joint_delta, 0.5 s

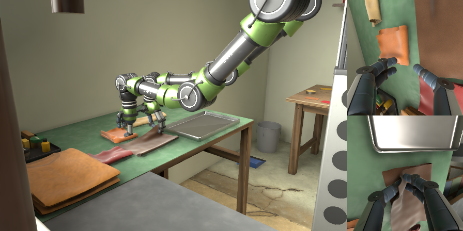R joints -11 40 48 -5 -74 -159, 648 -101 35, -44 7 -90, -89 14 44, 0, tips 0 -7 146, 12 3 147, -12 5 147. L joints -11 36 60 -1 -100 -18, 729 65 76, 51 -29 -81, -71 39 -59, 34, tips 0 26 146, 12 -25 147, -12 -25 147. Torso joints 602. Base. Camera -74 1053 534, 46 -83 -30, -87 -48 -1

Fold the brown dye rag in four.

R489426628462535516522t500484500i500518500m500517500 L500500501500499500501t500500500i500499500m500500500 B500500500
